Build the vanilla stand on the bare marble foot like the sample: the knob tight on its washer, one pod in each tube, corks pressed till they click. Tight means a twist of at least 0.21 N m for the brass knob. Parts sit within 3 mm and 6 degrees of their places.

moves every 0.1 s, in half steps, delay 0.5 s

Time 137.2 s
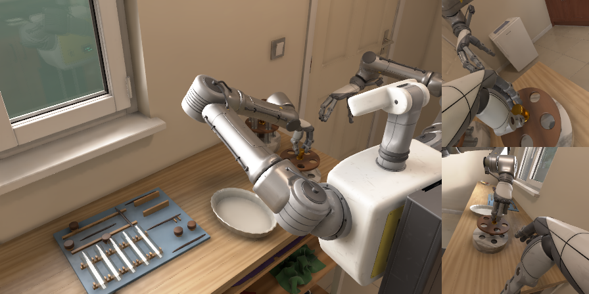C533 R618694602488593465403482484104t509490633i525612635m506613635r489613631e705650561 L576704562500600500417500444018t516468634i525433635m507434635r489455562e492620495

L503498494501548499500t504463483i498520492m500516491
L504498493499538499500t504463484m500515492e511540520
L503498491497524500500t503464484e511522514
Lt503464484e506516508
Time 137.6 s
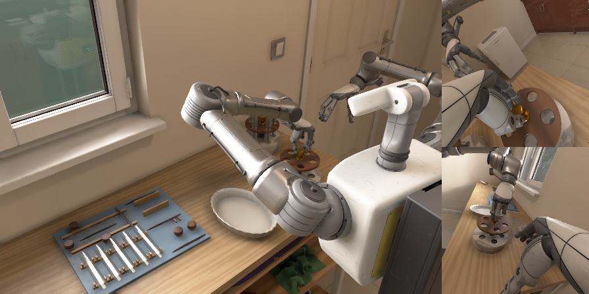C533 R618694602488593465403482484104t509490633i525612635m506613635r489613631e705650561 L575704562499600500406499465017t516467634i525433635m506435635r489454560e490629497

L503498489500504500500t503464484
Lt503464484
Lt503464484
Lt502470488i497517494m499511494
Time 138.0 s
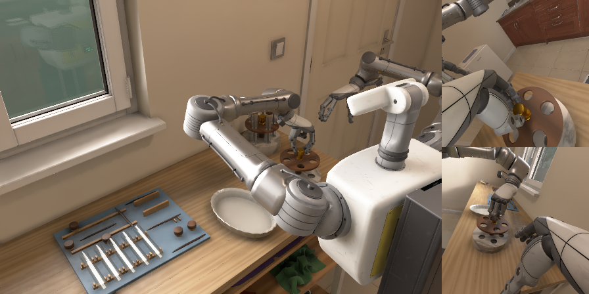C533 R618695602488593465403482484104t509490633i525612635m506613635r489613631e705650561 L575704563500600500401500490016t516467634i526432635m507436635r489453560e491637500

Lt501488497i499507498m500504498
Lt500501500i500499500m500499500
hold
Li500499500m501499500
